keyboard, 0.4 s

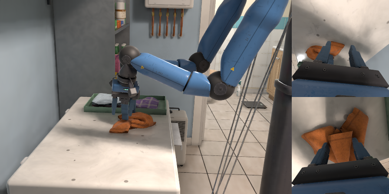R -64 452 1236, 1 100 0, 36 -1 93, 66. L -82 375 1061, -13 97 21, -98 -10 -14, 52. Base. Camera 502, 1 29 96, 100 -2 0

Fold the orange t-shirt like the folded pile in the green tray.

R> f5 x10
